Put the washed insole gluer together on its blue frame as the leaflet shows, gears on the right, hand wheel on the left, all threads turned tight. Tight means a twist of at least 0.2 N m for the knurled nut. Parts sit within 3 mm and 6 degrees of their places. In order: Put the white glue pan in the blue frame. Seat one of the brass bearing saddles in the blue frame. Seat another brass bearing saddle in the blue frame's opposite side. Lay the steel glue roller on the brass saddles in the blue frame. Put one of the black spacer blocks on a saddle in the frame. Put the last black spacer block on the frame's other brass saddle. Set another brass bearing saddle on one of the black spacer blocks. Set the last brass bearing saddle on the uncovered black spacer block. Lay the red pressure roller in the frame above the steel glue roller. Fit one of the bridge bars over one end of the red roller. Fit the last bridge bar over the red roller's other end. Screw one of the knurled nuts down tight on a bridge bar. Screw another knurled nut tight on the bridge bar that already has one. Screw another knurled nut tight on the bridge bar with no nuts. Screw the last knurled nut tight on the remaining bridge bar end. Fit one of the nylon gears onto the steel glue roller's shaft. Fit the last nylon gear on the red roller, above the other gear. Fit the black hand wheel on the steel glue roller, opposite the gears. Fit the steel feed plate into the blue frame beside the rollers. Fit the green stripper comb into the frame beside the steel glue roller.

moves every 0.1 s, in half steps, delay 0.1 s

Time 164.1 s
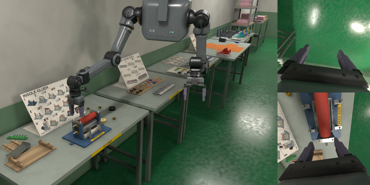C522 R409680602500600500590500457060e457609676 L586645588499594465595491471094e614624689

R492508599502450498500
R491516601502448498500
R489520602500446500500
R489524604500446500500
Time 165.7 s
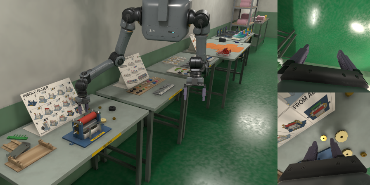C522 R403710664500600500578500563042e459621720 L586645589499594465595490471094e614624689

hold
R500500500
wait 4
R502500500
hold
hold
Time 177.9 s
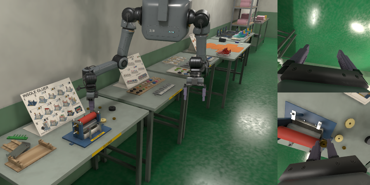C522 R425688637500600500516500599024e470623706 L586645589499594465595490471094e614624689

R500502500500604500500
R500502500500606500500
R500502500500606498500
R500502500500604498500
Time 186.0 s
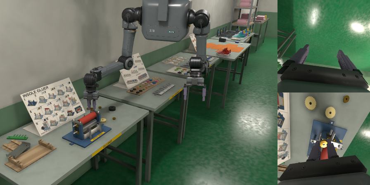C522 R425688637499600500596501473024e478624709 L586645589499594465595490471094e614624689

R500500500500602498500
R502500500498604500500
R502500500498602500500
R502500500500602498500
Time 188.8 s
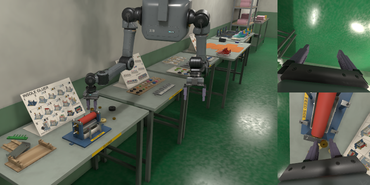C522 R425688637499600501400499496036e479623703 L586645589499594465595491471094e614624689

R500500500498400500500
R500500500498400500500
R500500500500400500500
R500500500500400500500
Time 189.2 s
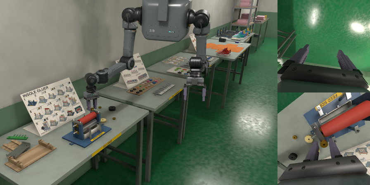C522 R425688637500600500439500420036e480624708 L586645589499594465595491471094e614624689

R500500500500398500500
R500500500500398500500
R498500500500400500500
R500500500500400498500
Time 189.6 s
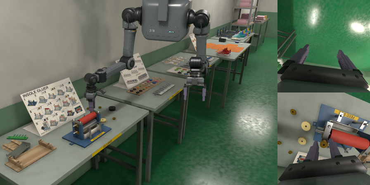C522 R425688637499600500514500401036e480624710 L586645589499594465595490471094e614624689

R500500500500400498500
R500500500500400500500
R500500500500398500500
R500500500500400500500
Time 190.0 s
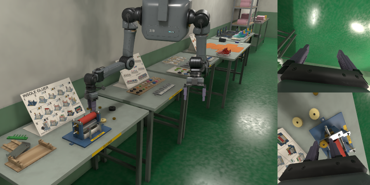C522 R425688637500600500573500432036e479624709 L586645589499594465595490471094e614624689

R500498498500400500500
R500500500500400500500e475498488
R500500500500400500500
R498500500502400500500
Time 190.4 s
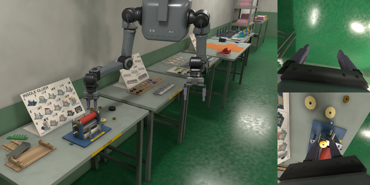C522 R425688637499600499599501513036e474624708 L586645589499594465595490471094e614624689

R500500500502398500500
R500500500500398500500
R500500500500400498500
R500500500502400498500e476494492
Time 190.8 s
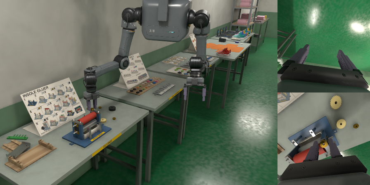C522 R425688638499600500560501580036e466622706 L586645589499594465595490471094e614624689

R500500500500406500500e493498497
R502500500500444500500
R500500500500482500500
hold
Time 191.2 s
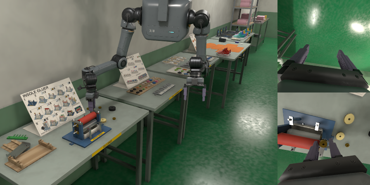C522 R425688637500600500510500600036e465622705 L586645589499594465595490471094e614624689

R500500500500500500474
hold
hold
R500500500
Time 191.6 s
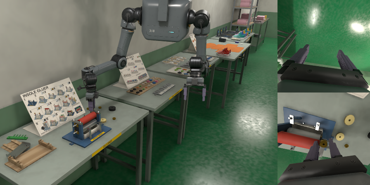C522 R425688637500600500509500600024e465622705 L586645589499594465595490471094e614624689

hold
hold
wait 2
R500500500500546500500
R500500500500590500500
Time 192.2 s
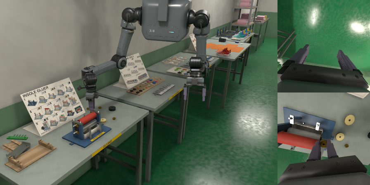C522 R425688637499600500523500597023e466622706 L586645589499594465595491471094e614624689

R500500500500602500500
R500500500500604500500
R500500500500604498500
R500500500498604498500
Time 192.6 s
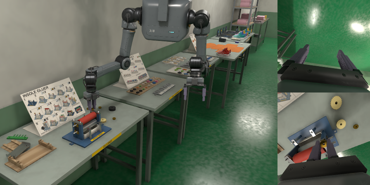C522 R425688637500600500586500552023e473624707 L586645589499594465595490471094e614624689

R500500500498604500500
R500500500500604500500
R500500500500604500500
R500500500500604500500
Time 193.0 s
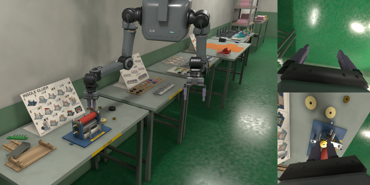C522 R425688637500600500597500475023e477624709 L586645589499594465595490471094e614624689

R500500500500604500500
R500500500500602500500
R500500500498602500500
R502500500498602500500
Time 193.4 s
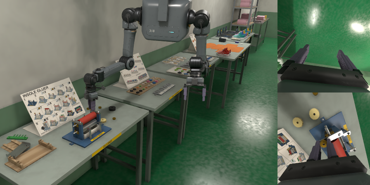C522 R425688637500600500549500413023e479624709 L586645589499594465595490471094e614624689

R502500500500604500500
R502500500500602498500
R502502500500602500500
R502502500500602500500
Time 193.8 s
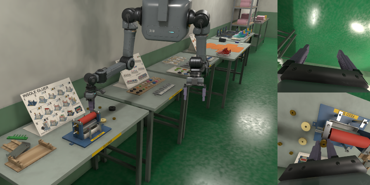C522 R425688637499600500472500404023e479624708 L586645589499594465595490471094e614624689

R502502500498602500500
R502502500498602500500
R502502500498602498500
R502502500498602498500
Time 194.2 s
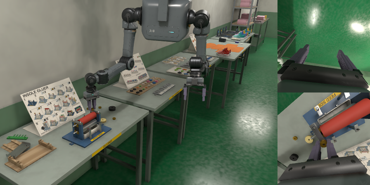C522 R425688637500600500412500453023e479624704 L586645589499594465595490471094e614624689

R500502500500604500500
R500502500500604500500
R500502500500602500500
R500502500500602500500
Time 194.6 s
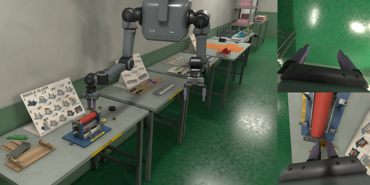C522 R425688637500600500405499531023e479623697 L586645589499594465595490471094e614624689

R500502500498602500500e509492474
R500502500498596500513e507498495
R500502500500558500500
R500502500500520500500
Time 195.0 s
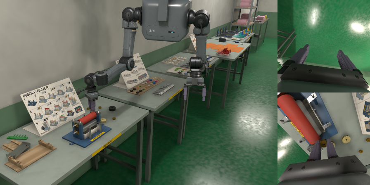C522 R425688637500600500443500582023e480622694 L586645589499594465595490471094e614624689

hold
hold
R500500500
R500498500500492500500
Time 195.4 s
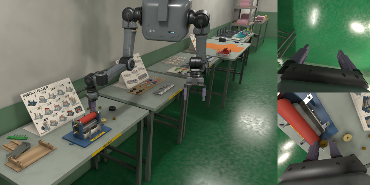C522 R425689637500600500444500583036e480622693 L586645589499594465595490471094e614624689

R498500500500456500500
R498500500500416500500
R500500500500400500500
R500500500500398500500
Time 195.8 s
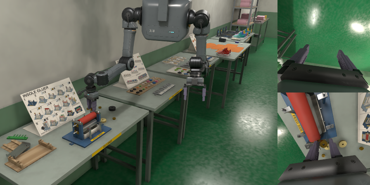C522 R425689637500600500414500552036e479623697 L586645589499594465595491471094e614624689

R500500500500398500500
R502500500500400500500
R502500500500400498500
R500500500500400498500
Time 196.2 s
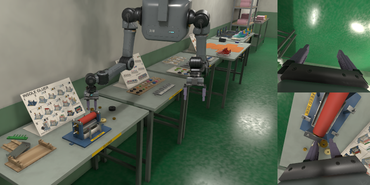C522 R425689637500600501406500466036e479624705 L586645589499594465595491471094e614624689

R498500500498400500500
R500500500498400500500
R500500500500398500500
R500500500500398500500
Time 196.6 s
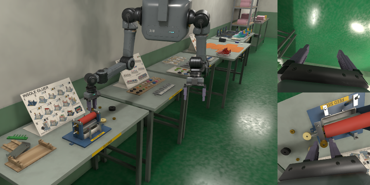C522 R425689637500600500448500414036e480624707 L586645589499594465595490471094e614624689

R500500500500400500500
R500500500500400500500
R500500500500400500500
R500500500500400500500
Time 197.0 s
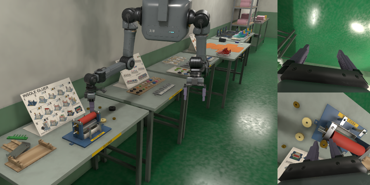C522 R425689637499600500534500406036e479624710 L586645589499594465595491471094e614624689

R500500500502400500500
R498500500502398500500
R498498498500398498500e484496491
R500500500500400498500
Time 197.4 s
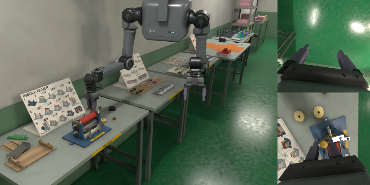C522 R425689637499600500590500457036e477624709 L586645589499594465595490471094e614624689

R500500500500400500500
R502500500500400500500
R500500500500400500500
R500500500502398500500
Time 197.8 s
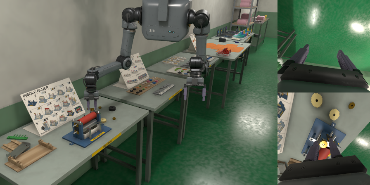C522 R425689637499600499594501533036e472623708 L586645589499594465595490471094e614624689

R500500500502398500500
R500500498500400498500
R500500500500400498500e472494491
R500500500500406500500e487498494
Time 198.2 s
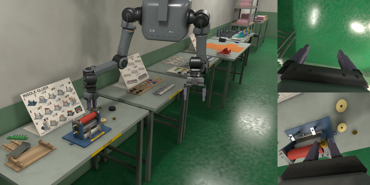C522 R425688637500600500543501590036e465622706 L586645589499594465595491471094e614624689

R500500500502444500500
R502500500502482500500
hold
R500500500500500500474
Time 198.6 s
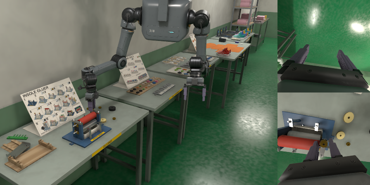C522 R425688637500600500518500598036e465622705 L586645589499594465595490471094e614624689

hold
R500500500
hold
hold
hold
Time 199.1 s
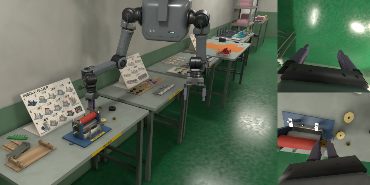C522 R425688637500600500518500598023e465622705 L586645589499594465595490471094e614624689

hold
hold
R500500500500546500500
R500500500498592500500
R500500500498606500500
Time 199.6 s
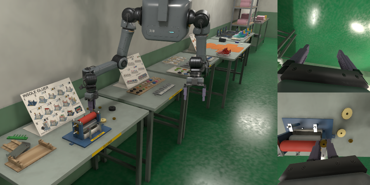C522 R425688637499600500541500591023e466622705 L586645589499594465595490471094e614624689

R500500500500606498500
R500500500500608498500
R500500500500608500500
R500500500500606500500
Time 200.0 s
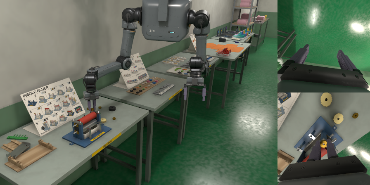C522 R425688637500600500597500522023e475624708 L586645589499594465595490471094e614624689

R500500500498608500500
R500500500498608500500
R500500500500606500500
R500500500500606500500
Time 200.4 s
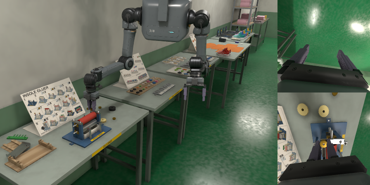C522 R425689637500600500588500453023e478624709 L586645589499594465595490471094e614624689

R500500500500606500500
R500500500498606500500
R500500500498606500500
R500500500500606500500
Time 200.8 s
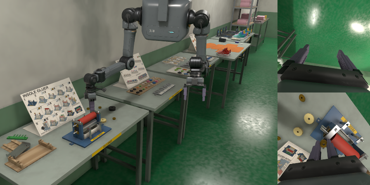C522 R425689637499600500515500401023e479624709 L586645589499594465595490471094e614624689

R502500500500606500500
R502500500498606500500
R502500500498606500500
R500500500500606498500
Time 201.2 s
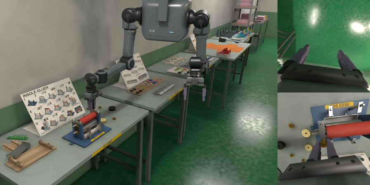C522 R425689637499600500447500415023e480624708 L586645589499594465595490471094e614624689

R500500500500602498500
R500500500500496500500
hold
hold
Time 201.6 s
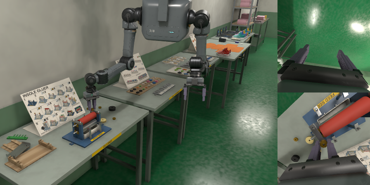C522 R425689637500600500425500434024e480624706 L586645589499594465595490471094e614624689

hold
hold
R500500500500500500513
hold
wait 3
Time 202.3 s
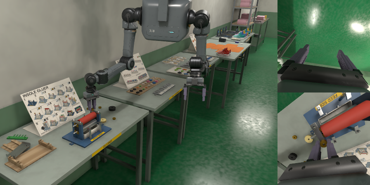C522 R425689637500600500425500434025e480624706 L586645589499594465595490471094e614624689

hold
R500500500500500500506
R500482500
R500456502500498500500
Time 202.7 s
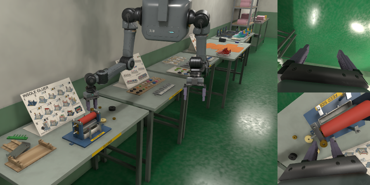C522 R425688637500600500425500434042e480624706 L586645589499594465595490471094e614624689

R508452509500486500500
R520470519500472500500
R539500533500446500500
R554530549502422500500
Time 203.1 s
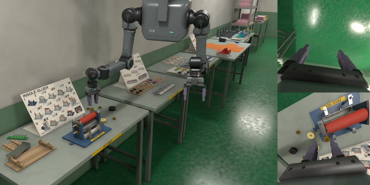C522 R429681641500600500443499418042e480625715 L586645589499594465595491471094e614624689

R564550559502410500500
R566558561500404500500
R566562561500404498500
R564564561500404498500
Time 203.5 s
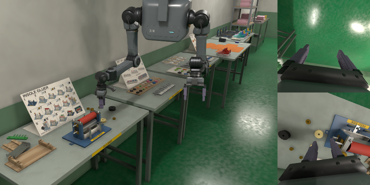C522 R444693655500600500512500401042e494624728 L586645589499594465595490471094e614624689

R564564557500406500500
R561566556500410500500
R547558544500432500500
R529544527500460498500
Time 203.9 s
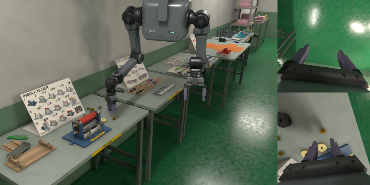C522 R456706666500600501566501425042e497621739 L586645589499594465595490471094e614624689

R514526512500480498500
R505510503500492500500
R500504502
hold
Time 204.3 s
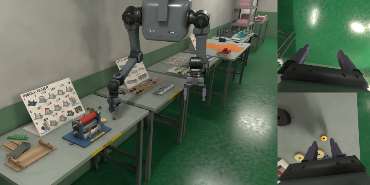C522 R459711668500600500577500436042e496620742 L586645589499594465595490471094e614624689

R500500500
hold
hold
R502512498
R501528496498502500500e490504492
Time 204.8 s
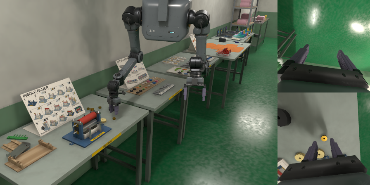C522 R459712668500600500576500435042e496620742 L586645589499594465595490471094e614624689

R501536496e488504490
R500538498e489506486
R500532500e492506487
R500526500e494504491
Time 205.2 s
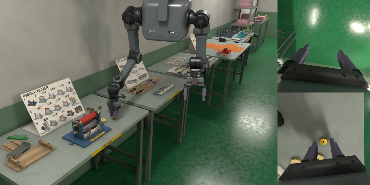C522 R459720668500600500576500435042e493621739 L586645589499594465595490471094e614624689

R500516500e495502493
hold
hold
R500500502500500498468
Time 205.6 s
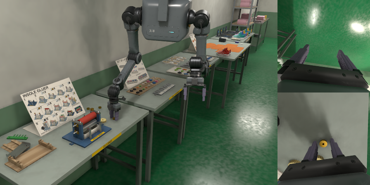C522 R459722667500600500576500435042e493622739 L586645589499594465595490471094e614624689

hold
hold
hold
hold
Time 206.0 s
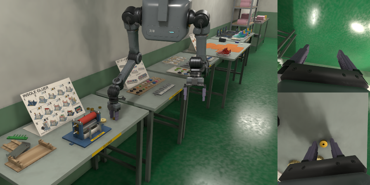C522 R459722668500600499576499435031e493622738 L586645589499594465595490471094e614624689

hold
hold
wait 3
R500480500
R500458498500498502500
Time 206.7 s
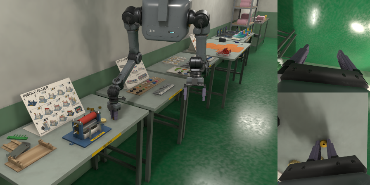C522 R459721668500600499576499435023e494621739 L586645589499594465595490471094e614624689

R497438496502496502500
R495424493502494500500
R490426481500484500500
R484434468500472500500
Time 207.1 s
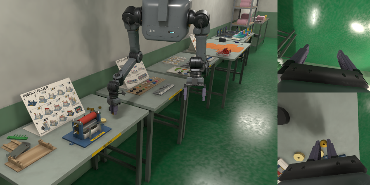C522 R458707666500600500579500438023e495620743 L586645589499594465595491471094e614624689

R473438452500458500500
R464442438500444500500
R460448430502436500500
R458454427502432500500
